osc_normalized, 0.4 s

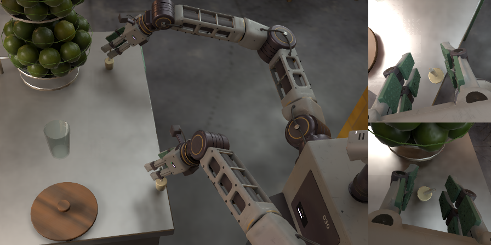R 586 -720 103, 68 -19 -71, -34 -94 -7, 48. L 495 -225 94, 41 -37 -83, -77 -63 -9, 48. Camera 683 498 1190, -20 -61 -77, -98 18 11

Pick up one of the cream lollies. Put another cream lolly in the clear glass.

[0.007, -0.011, 0.002, 0.034, 0.030, 0.014, 0.14, 0.000, 0.000, 0.000, 0.000, 0.000, 0.000, 0.15]
